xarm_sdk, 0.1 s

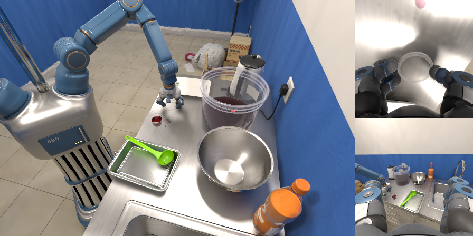R 386 -54 477, 39 92 -7, 91 -40 -12, 115, tips 0 -72 116, 15 70 117, -15 70 117. L 234 529 17, 0 1 -100, -50 -87 -1, 50, tips 0 37 108, 15 -36 110, -16 -35 110. Camera 926 195 701, -61 33 -72, 49 87 -2
right.set_servo_cartesian([385.9, -54.2, 476.6, -119.6, -81.8, 6.0])
right.set_gripper_position(850)
right.move_thumb(0.0, -71.6, 115.8)
right.move_index(15.3, 70.4, 117.4)
right.move_middle(-15.3, 70.4, 117.4)
left.set_servo_cartesian([233.7, 529.2, 17.4, -179.6, 0.0, -29.8])
left.set_gripper_position(370)
left.move_thumb(0.0, 37.2, 108.2)
left.move_index(15.4, -35.5, 110.3)
left.move_middle(-15.6, -34.9, 110.2)

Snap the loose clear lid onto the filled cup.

right.set_servo_cartesian([385.5, -54.9, 476.8, -119.5, -81.8, 5.9])
left.set_servo_cartesian([233.6, 529.9, 30.5, -179.1, 0.0, -29.8])
left.set_gripper_position(259)
left.move_thumb(0.0, 33.5, 107.8)
left.move_index(15.3, -33.3, 110.0)
left.move_middle(-15.5, -32.1, 109.4)
